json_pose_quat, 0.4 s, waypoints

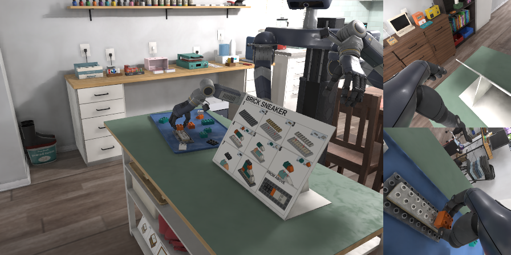R 559 -306 46, -11 -32 -94, 92 -40 3, 25, tips 14 28 124, 22 68 125, 5 69 125, -10 43 56, -22 42 51. L 442 368 315, 33 -17 -93, -56 -83 -5, 96, tips 15 12 123, 21 -106 124, 4 -106 125, -13 -107 122, -28 -104 102. Base. Camera 1365 814 569, -58 -73 -36, -78 62 -1
{"right": {"position": [0.559, -0.306, 0.046], "rotation": [0.105, 0.824, 0.540, -0.136], "gripper": 0.025, "thumb": [0.014, 0.028, 0.124], "index": [0.022, 0.068, 0.125], "middle": [0.005, 0.069, 0.125], "ring": [-0.010, 0.043, 0.056], "little": [-0.022, 0.042, 0.051]}, "left": {"position": [0.442, 0.368, 0.315], "rotation": [0.034, 0.938, -0.290, 0.188], "gripper": 0.096, "thumb": [0.015, 0.012, 0.123], "index": [0.021, -0.106, 0.124], "middle": [0.004, -0.106, 0.125], "ring": [-0.013, -0.107, 0.122], "little": [-0.028, -0.104, 0.102]}, "base": [0.000, 0.000, 0.000]}

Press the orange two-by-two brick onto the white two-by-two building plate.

{"right": {"position": [0.559, -0.305, 0.048], "rotation": [0.106, 0.824, 0.540, -0.136], "gripper": 0.010, "thumb": [0.020, 0.066, 0.106], "index": [0.021, 0.048, 0.118], "middle": [0.006, 0.049, 0.117], "ring": [-0.010, 0.042, 0.056], "little": [-0.021, 0.041, 0.051]}, "left": {"position": [0.440, 0.369, 0.315], "rotation": [0.034, 0.938, -0.289, 0.189]}}
